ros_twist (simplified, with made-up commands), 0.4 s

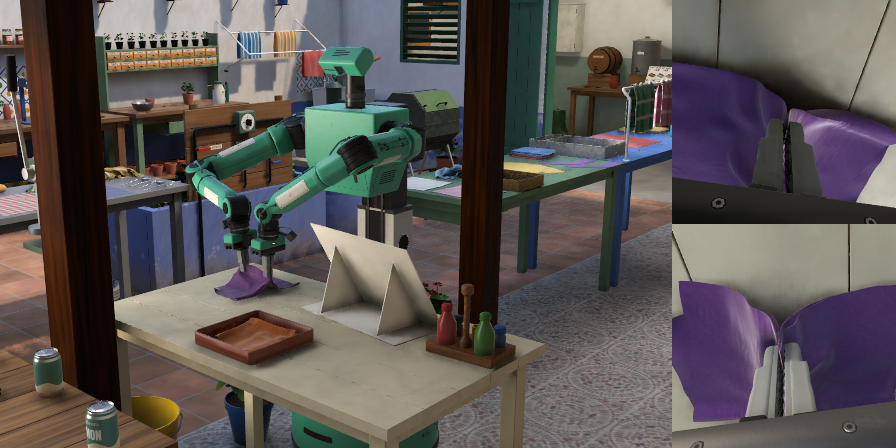R 528 -93 63, -1 14 -99, -100 3 1, 3. L 536 25 69, -1 -6 -100, 100 -3 -1, 3. Base. Camera 2434 1944 887, -74 -63 -24, -65 76 -1

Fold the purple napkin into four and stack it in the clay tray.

right_twist: {linear: {x: 0.002, y: -0.001, z: 0.111}, angular: {x: 0.00, y: 0.00, z: 0.00}}
right_gripper: {position: 0.003}
left_twist: {linear: {x: 0.001, y: 0.001, z: 0.108}, angular: {x: 0.00, y: 0.00, z: 0.00}}
left_gripper: {position: 0.006}
cmd_vel: {linear: {x: 0.000, y: 0.000}, angular: {z: 0.000}}
